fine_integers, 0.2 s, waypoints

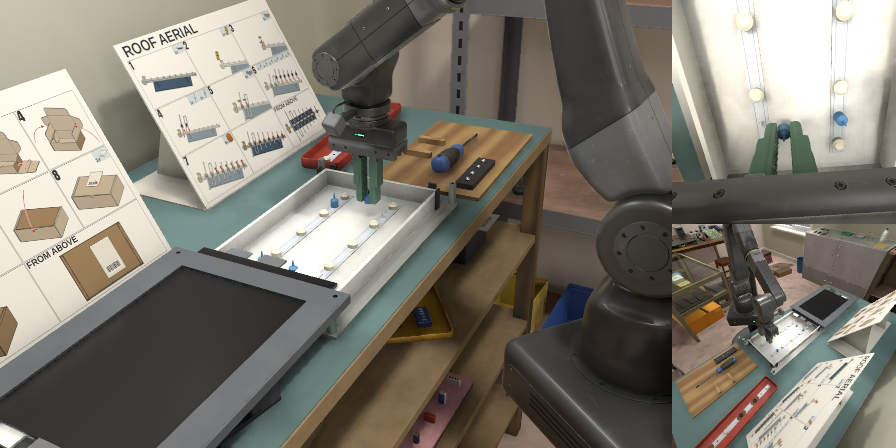R 467 188 43, 0 0 -100, 77 63 0, 12. Base. Camera -507 599 549, 83 -30 -47, -36 -93 -4
46723,18814,4328,13434,28363,49,1165,0,0,0

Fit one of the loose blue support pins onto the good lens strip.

45285,17552,4870,13439,28366,35,839,-9,-4,0
